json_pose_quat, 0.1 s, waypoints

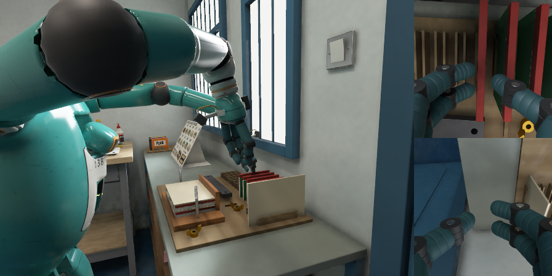R 494 -244 265, 26 0 -96, -4 100 -1, 15, tips 0 -17 145, 12 16 147, -12 16 147. L 670 107 128, 28 -2 -96, 4 -100 3, 16, tips 0 17 145, 12 -16 147, -12 -16 146. Base. Camera 285 -734 392, 24 96 -15, 97 -25 -4
{"right": {"position": [0.494, -0.244, 0.265], "rotation": [0.133, -0.022, 0.991, -0.004], "gripper": 0.015, "thumb": [0.000, -0.017, 0.145], "index": [0.012, 0.016, 0.147], "middle": [-0.012, 0.016, 0.147]}, "left": {"position": [0.670, 0.107, 0.128], "rotation": [0.014, 0.989, 0.022, 0.142], "gripper": 0.016, "thumb": [0.000, 0.017, 0.145], "index": [0.012, -0.016, 0.147], "middle": [-0.012, -0.016, 0.146]}, "base": [0.000, 0.000, 0.000]}

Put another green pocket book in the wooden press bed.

{"right": {"rotation": [0.130, -0.027, 0.991, -0.003], "gripper": 0.016, "thumb": [0.000, -0.017, 0.146]}, "left": {"position": [0.670, 0.108, 0.111], "gripper": 0.015, "thumb": [0.000, 0.017, 0.146], "middle": [-0.012, -0.016, 0.147]}, "base": [0.000, 0.000, 0.001]}
